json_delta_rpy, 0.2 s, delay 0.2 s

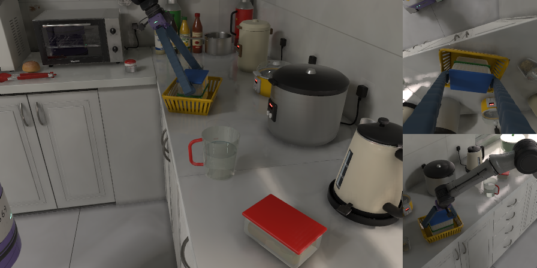R 800 460 97, 47 -18 -87, 37 93 1, 178. Camera 579 -850 595, 16 86 -49, 98 -18 0

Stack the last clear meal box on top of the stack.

{"arm": {"position": {"x": -11.9, "y": 4.4, "z": 23.5}}}
